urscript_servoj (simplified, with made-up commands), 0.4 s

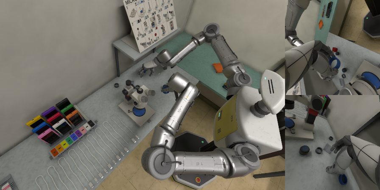R joints 91 75 -111 113 49 -25 60, 685 -276 107, 9 3 -100, 89 44 9, 61, tips 12 12 134, 26 89 135, 7 90 135, -11 43 72. L joints 92 47 -58 129 96 -64 -35, 490 -60 288, 52 -14 -84, 59 77 25, 39, tips 14 -23 134, 25 -78 135, 7 -79 136, -11 -47 60. Torso joints 684. Base. Camera 501 491 995, 13 -54 -83, -94 -34 7
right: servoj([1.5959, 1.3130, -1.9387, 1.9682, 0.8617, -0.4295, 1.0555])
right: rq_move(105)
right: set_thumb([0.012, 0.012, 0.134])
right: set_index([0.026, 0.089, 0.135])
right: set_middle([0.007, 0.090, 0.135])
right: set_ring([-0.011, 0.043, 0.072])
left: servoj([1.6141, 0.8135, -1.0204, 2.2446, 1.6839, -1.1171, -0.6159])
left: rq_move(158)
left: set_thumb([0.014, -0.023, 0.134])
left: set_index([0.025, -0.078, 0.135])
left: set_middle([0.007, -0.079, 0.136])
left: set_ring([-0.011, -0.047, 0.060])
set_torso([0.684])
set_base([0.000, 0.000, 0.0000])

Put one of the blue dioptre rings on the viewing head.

right: servoj([1.4122, 1.3058, -1.8212, 1.8117, 0.7212, -0.5037, 1.2803])
right: rq_move(104)
right: set_thumb([0.013, 0.012, 0.134])
right: set_index([0.026, 0.090, 0.135])
right: set_middle([0.007, 0.090, 0.136])
left: servoj([1.5275, 0.9944, -0.9115, 2.2678, 1.7540, -1.1090, -1.0103])
left: rq_move(195)
left: set_thumb([0.015, -0.040, 0.131])
left: set_index([0.025, -0.070, 0.134])
left: set_middle([0.006, -0.069, 0.133])
set_base([0.000, 0.000, -0.0001])
